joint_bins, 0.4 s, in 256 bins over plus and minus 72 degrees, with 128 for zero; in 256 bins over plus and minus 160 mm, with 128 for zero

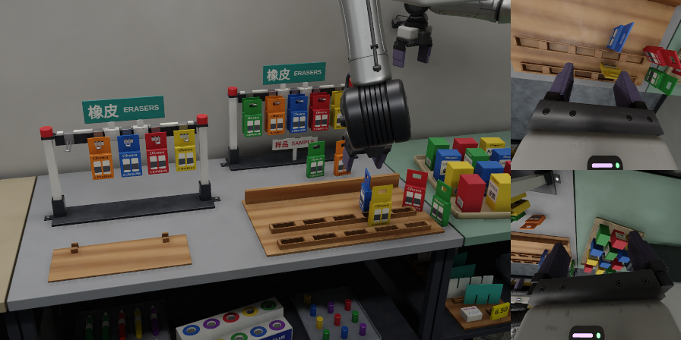R joints 20 49 -38 106 51 -91 32, 430 -329 1155, 0 1 -100, 7 -100 -1, 94. L joints -40 14 -38 120 -24 -62 28, 115 83 1032, 33 -8 -94, -26 -97 -1, 66. Torso joints 719. Base. Camera -835 868 1583, 80 -42 -43, -46 -89 0

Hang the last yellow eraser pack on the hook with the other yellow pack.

128 128 128 128 128 128 128 255 127 121 122 113 115 137 137 179 128 128 128 128
